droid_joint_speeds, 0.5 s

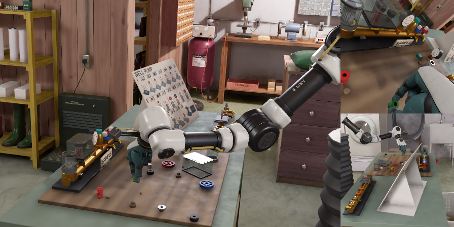R joints 30 25 64 -15 -100 93, 450 -543 946, 0 0 -100, -33 -94 0, 2, tips 15 34 124, 16 58 125, 6 44 70, -10 40 62, -21 40 56. Torso joints 446. Base. Camera 1158 391 1482, -64 -72 -28, -75 65 4

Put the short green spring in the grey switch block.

[-0.35, 0.58, 0.54, 0.64, 0.13, -0.47, 1.00, 0.000, 0.000, 0.000, 0.000, 0.000, 0.000, 0.000, 0.000, -0.006, 0.000, 0.001, -0.006, -0.002, 0.002, -0.007, 0.000, 0.000, 0.000, 0.000]
